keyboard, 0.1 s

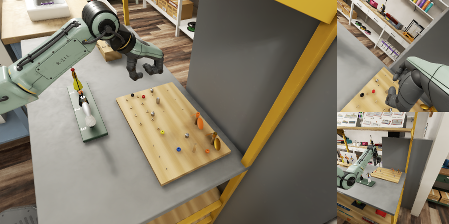R -52 437 592, 3 100 3, 80 -4 60, 9, tips 22 36 129, 23 77 130, 8 52 90, -14 49 80. Base. Camera 570, 4 72 70, 100 -6 0

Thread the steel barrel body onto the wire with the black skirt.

> d13 f16 s3 e1
